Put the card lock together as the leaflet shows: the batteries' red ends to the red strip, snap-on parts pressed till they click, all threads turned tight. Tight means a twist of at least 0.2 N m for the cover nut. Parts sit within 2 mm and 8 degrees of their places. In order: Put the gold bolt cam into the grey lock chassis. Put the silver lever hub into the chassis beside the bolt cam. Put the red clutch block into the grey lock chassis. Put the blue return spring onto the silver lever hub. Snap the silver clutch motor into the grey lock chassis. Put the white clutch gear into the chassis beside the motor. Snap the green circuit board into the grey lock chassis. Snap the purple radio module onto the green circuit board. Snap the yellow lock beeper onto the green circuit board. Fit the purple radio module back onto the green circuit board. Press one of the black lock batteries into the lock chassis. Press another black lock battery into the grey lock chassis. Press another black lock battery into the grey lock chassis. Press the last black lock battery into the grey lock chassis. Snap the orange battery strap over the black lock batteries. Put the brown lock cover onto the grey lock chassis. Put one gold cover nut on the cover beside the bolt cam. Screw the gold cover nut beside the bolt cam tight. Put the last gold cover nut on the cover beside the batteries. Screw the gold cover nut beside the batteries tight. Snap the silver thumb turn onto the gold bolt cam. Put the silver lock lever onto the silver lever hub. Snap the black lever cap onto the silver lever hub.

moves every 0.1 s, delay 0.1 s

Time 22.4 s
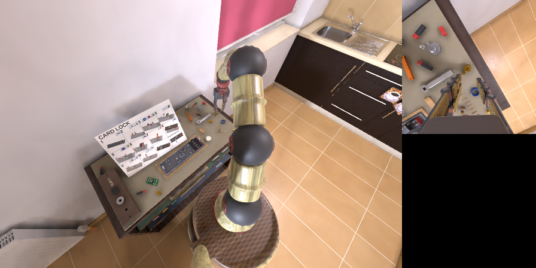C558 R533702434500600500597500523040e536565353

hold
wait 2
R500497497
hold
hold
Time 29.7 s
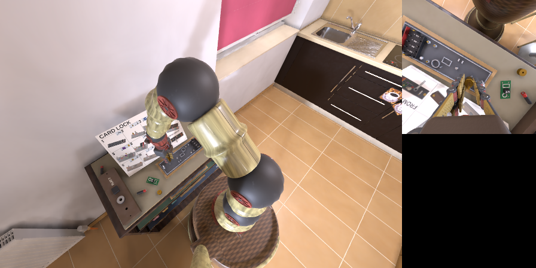C558 R455704339501600500472500404022e499545305

R500510499
R502504500
hold
hold
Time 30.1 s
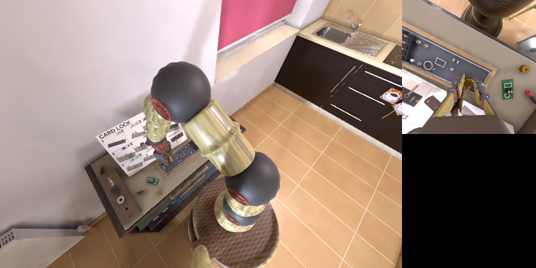C558 R454708338500600500468500405022e495548306

hold
hold
R502498501
hold
hold
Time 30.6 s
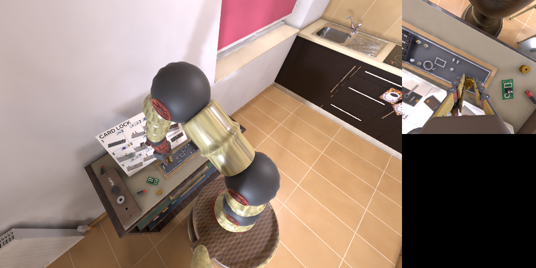C558 R454708338500600500468500405022e495548307

hold
R504500499
R506502498
R505502498
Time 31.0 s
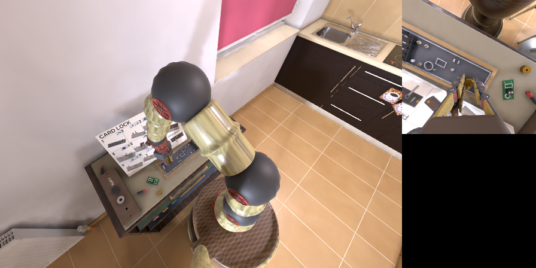C558 R455709339500600500468500405022e495548307

R503500498
hold
hold
R501498500
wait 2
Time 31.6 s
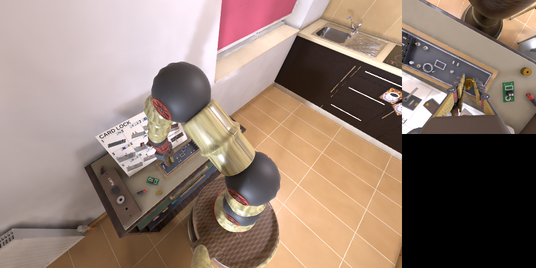C558 R456710338500600500468500405022e495548307

R501499500500501500500
hold
R501500499
R501501499
R502503499
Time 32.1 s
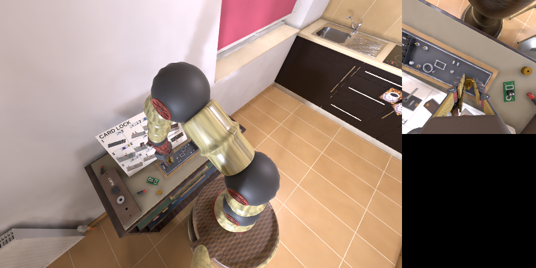C558 R456710338501600500468500405022e495548307

R502505500
hold
hold
hold
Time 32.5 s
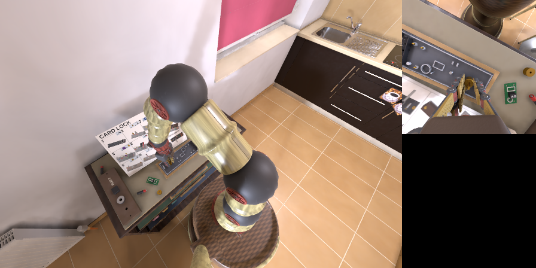C558 R456712338501600500468500405022e494550308

hold
hold
R501500500
R501501500
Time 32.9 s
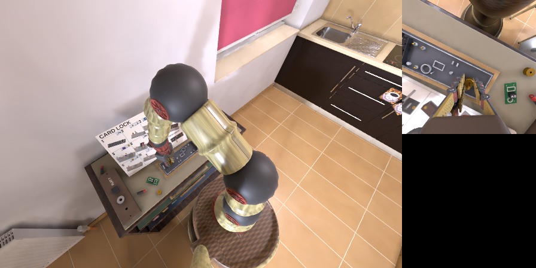C558 R456712338501600500468500405022e494550308

hold
R501500499
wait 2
R501500499500500501516
hold
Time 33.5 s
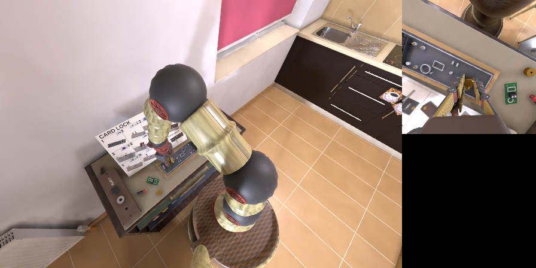C558 R456712338501600500468500405022e493550308

hold
hold
hold
hold
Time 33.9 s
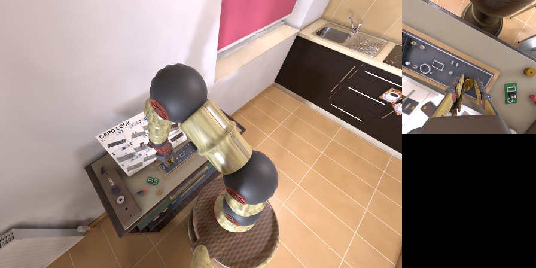C558 R455712338500600500468500405030e493550308

hold
hold
R502493500
R502481500
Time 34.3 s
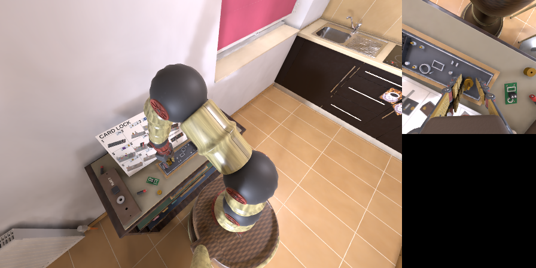C558 R456713338500600500468500405037e493550308

R507470507
R516466517500500499500
R527471530500499499500
R534480539
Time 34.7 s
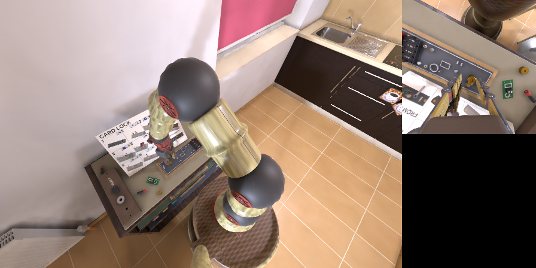C558 R458703341500600500468500405038e500544306

R538489543500498500500
R538493544
R537495544500498499500
R535495546
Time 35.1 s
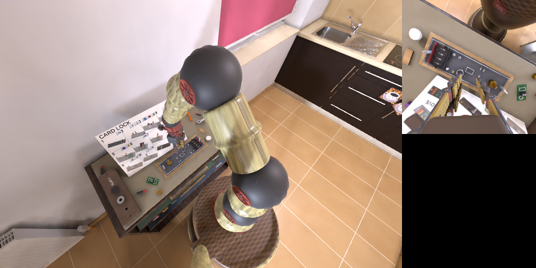C558 R472698357499600499470499405038e509542310

R533496548501498499500
R531496550
R529496552501498499500
R526497553
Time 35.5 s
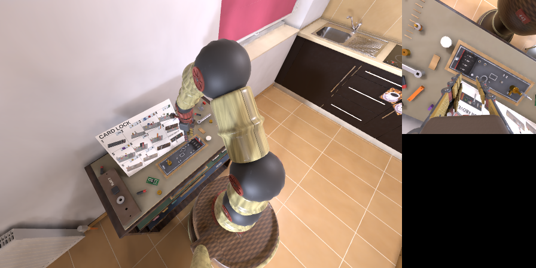C558 R484696376500600499472499404038e514545319

R522497554501498500500
R518498555
R516498556501498500500
R513498556
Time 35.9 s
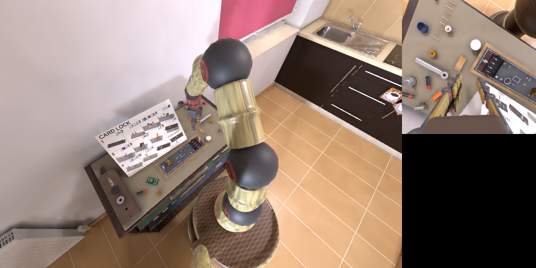C558 R493696398499600499474499403038e517550331

R511499556501498499500
R510499556
R510499555501499500500
R510498555501498500500
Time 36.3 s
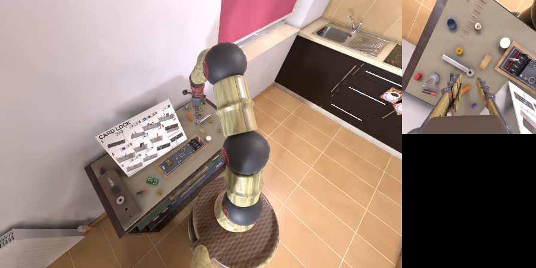C558 R497696421500600499476499403038e519559344

R510498553
R508498549501499500500
R507498540
R505498528502499500500
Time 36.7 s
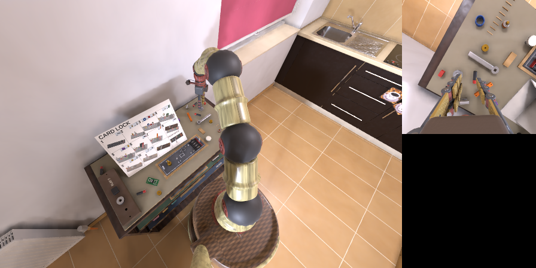C558 R500696443500600498478499402038e520571356

R502498515
R500498505
R500498500
hold
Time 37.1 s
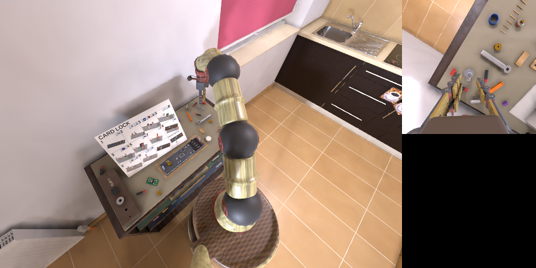C558 R502696451500600500479500402038e521576360

hold
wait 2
R499498498
R498497497
hold
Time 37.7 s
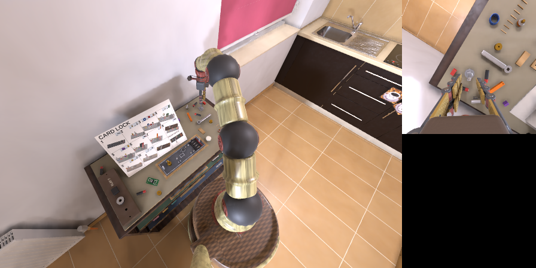C558 R502696451500600500479500402038e521576360

hold
hold
R500504498
R500509498500499501500
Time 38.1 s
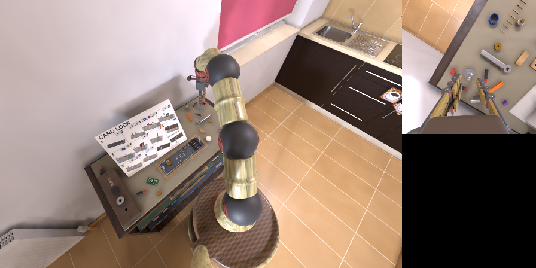C558 R502696451500600500479500402038e521575360

R500516498
R499520499
R499523499
R500523498
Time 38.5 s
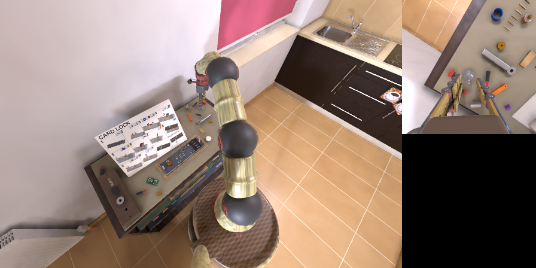C558 R501702451499600500480500402038e520579362

R500522499
R500522498
R500515498
R500508499
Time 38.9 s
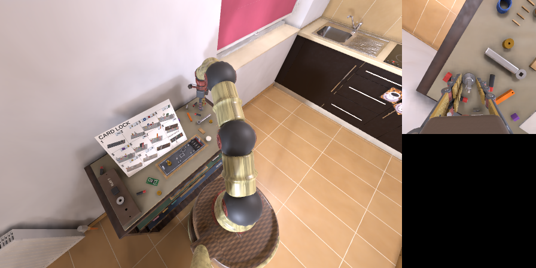C558 R501713451499600500480500402038e520584364

hold
hold
hold
hold
hold
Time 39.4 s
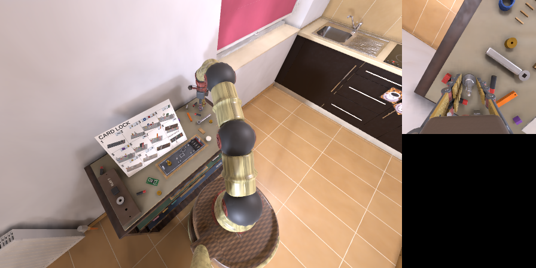C558 R502715451499600500480500402038e520585365

R500498498500500500474
hold
hold
hold
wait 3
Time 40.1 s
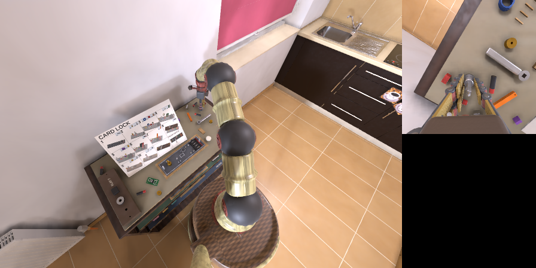C558 R502715451499600500480500402026e520585365

hold
hold
hold
hold
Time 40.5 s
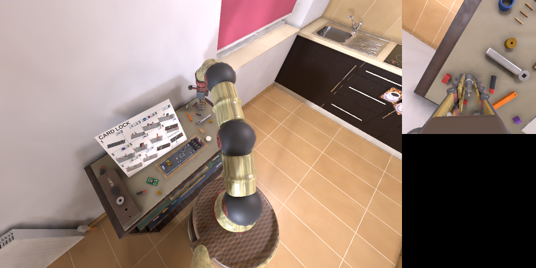C558 R502715451499600500480500402021e520585365

hold
R499491494500497500500
R498484489500493500500
R496480482501487500500
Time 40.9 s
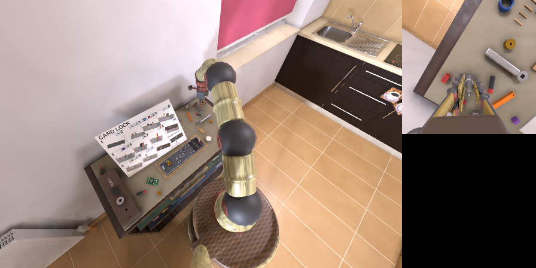C558 R502713449499600500483499402021e520585364

R495483475500483500500
R495488471500480500500
R495492470499480500500
R495493471500480500500
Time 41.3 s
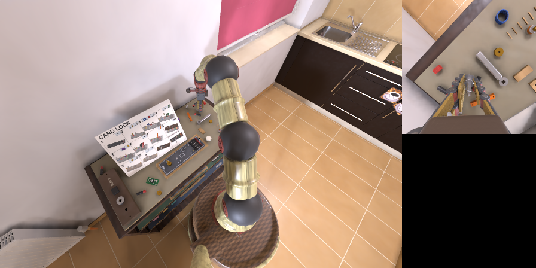C558 R500708440499600500507500400021e520576359

R495493471500480500500
R495493470500480500500
R495493470499480500500
R495493470499480499500
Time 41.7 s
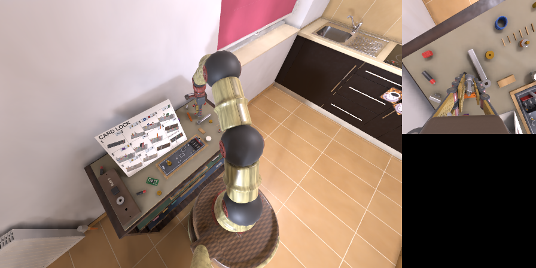C558 R498706430499600500531501405021e519568352

R495493471500480499500
R495494470500481500500
R495494470500481500500
R495493471500480500500
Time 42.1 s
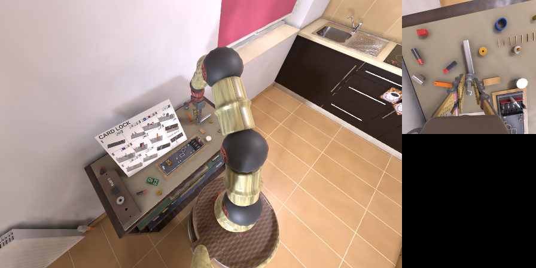C558 R496704417500600500559501419021e518562345

R495493470499480500500
R495494470499480500500
R495494471499480500500
R495494471500480500500
